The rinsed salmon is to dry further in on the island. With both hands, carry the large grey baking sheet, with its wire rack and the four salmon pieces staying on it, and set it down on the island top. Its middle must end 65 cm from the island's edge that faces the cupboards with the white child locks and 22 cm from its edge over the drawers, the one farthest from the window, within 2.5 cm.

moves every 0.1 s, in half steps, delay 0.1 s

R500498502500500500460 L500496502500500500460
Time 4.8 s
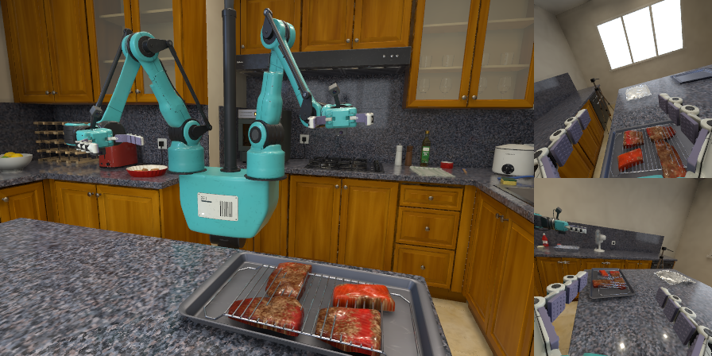C510 R402516455581507442442509419116e385437541 L542498434477507403403507524116e507425544

R514502498496496506460 L508504494504500500460
R538510493491492518460 L521516483508500498460
R571522486485484532460 L537532467514500496460
R595532481479478543460 L552544456520500495460
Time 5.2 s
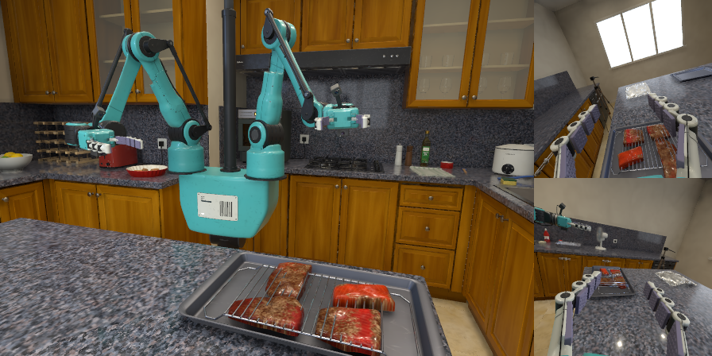C510 R405517454582510444444504417069e386437540 L544500432477510403403507524077e508425543

R609540478474474549469 L560554448524500495471
R611544478472472553500 L562558446526500495500
R607546478470470555500 L558562446528500495500
R603548477470470557500 L556564446528500495500
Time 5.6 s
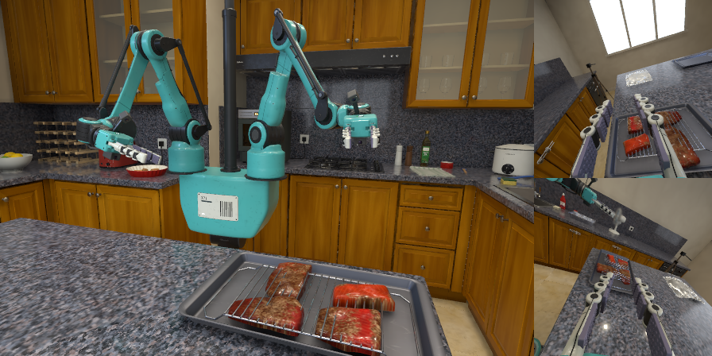C510 R424524449585527455460477411035e394435539 L554510423477524406404507525042e516427535

R597550477470470557500 L552564448528500495500
R591550477470472557500 L548566450528500493500
R585550477470472557500 L544566451528502493500
R579550477470472557500 L542568453528500493500
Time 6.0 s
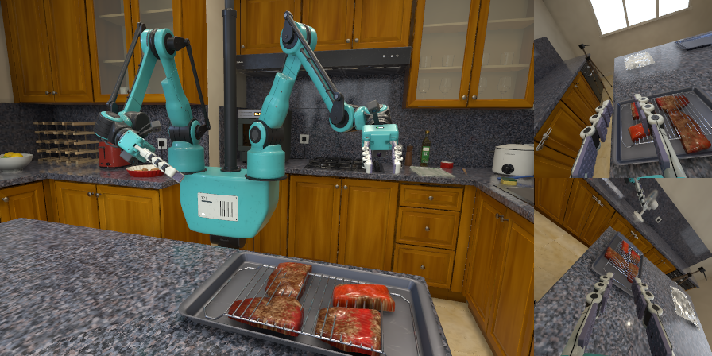C510 R441534445580548463488452413035e403434538 L563522413477540411404505527042e523432527

R575552477470470557500 L540568455528500495500
R569554474470470557500 L537570457528500495500
R563554474470472557500 L533572457528500493500
R557554476470472557500 L531574459528500493500
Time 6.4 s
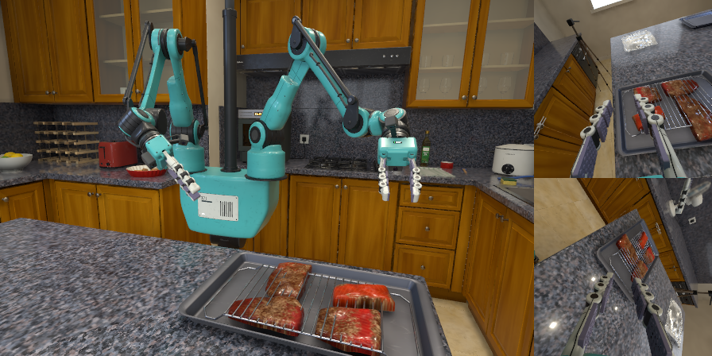C510 R454543440566566466522439424035e411435536 L570535404478555419404503528042e530438518

R553554476470472557500 L527574461528500493500
R547554476470470557500 L523574463528500493500
R543556475470470557500 L521576465528500493500
R537556475470470557500 L517578465526500495500
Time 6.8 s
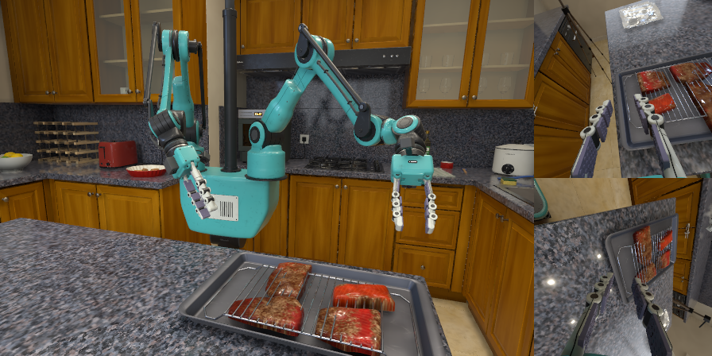C510 R463554435547580463555440442035e419437533 L575549397480568430404502529042e535446508

R531556477472472555500 L515578468526500495500
R525554477472474553500 L513574470526500495500
R519546481476478545500 L509564476522500495500
R513536484481482537500 L505552482518500495500
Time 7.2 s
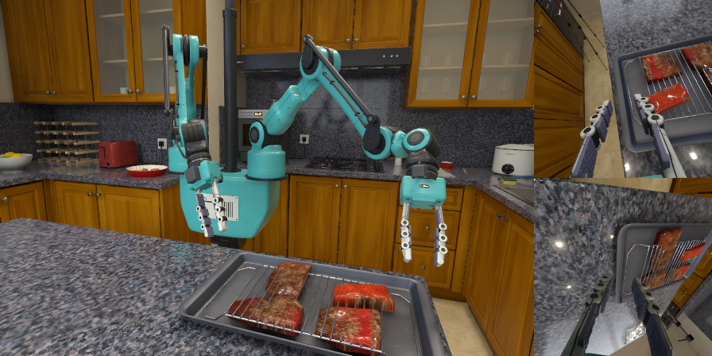C510 R469564430527585455581454462035e428441528 L578563391482579442405500530042e538455499

R506524492487488526500 L502534490512500496500
hold
hold
hold
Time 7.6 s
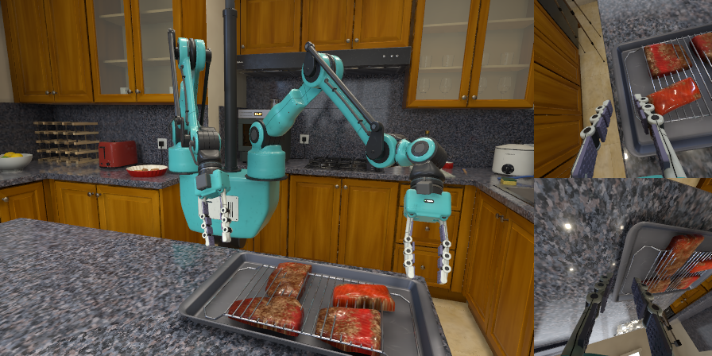C510 R470569429518585450589464471035e433445525 L579569389483583447405500530042e539461494

R498496502
hold
hold
hold
